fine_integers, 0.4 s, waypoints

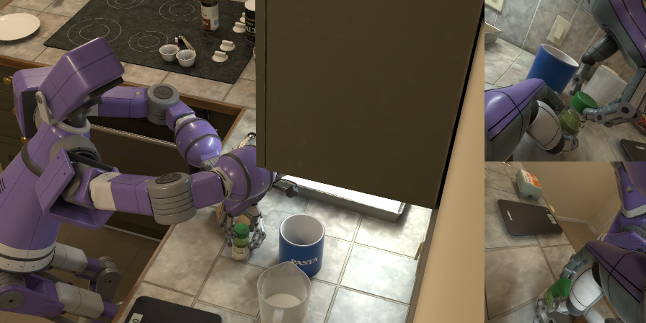R 399 -397 108, 0 1 -100, -99 10 0, 32, tips 15 21 125, 21 67 125, 4 69 125, -12 61 121. L 401 -388 50, -53 -73 -44, -81 59 0, 36, tips 16 -21 124, 21 -72 126, 4 -72 125, -13 -69 122. Camera -63 -1474 1370, 30 69 -66, 91 -41 -2
39862,-39666,10841,-21027,23327,98,3168,1505,2130,12459,2109,6720,12550,410,6877,12472,-1250,6141,12121,40135,-38817,5040,9430,-18481,5923,3611,1583,-2057,12445,2090,-7151,12584,439,-7186,12521,-1277,-6910,12153

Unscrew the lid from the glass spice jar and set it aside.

39802,-39655,11054,-20282,23978,89,1664,1749,3732,12154,2020,5914,12349,510,6138,12247,-1176,6100,12093,40121,-38799,5042,9415,-18461,5931,2108,1381,-3659,12045,2120,-6279,12334,339,-6688,12421,-1255,-6719,12132
